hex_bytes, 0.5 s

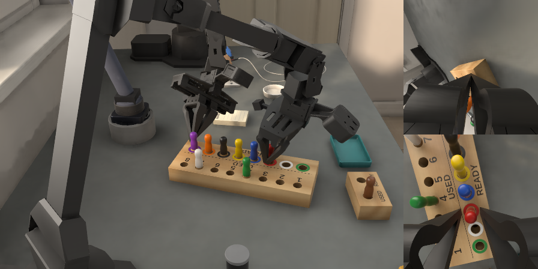R 106 447 637, -19 97 12, 52 -1 86, 28. L -39 452 722, -27 65 -71, 70 64 32, 0. Camera 494, -3 53 85, 100 5 0

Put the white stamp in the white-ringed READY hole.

86180C6637F37F8812949800800800800800800FFF
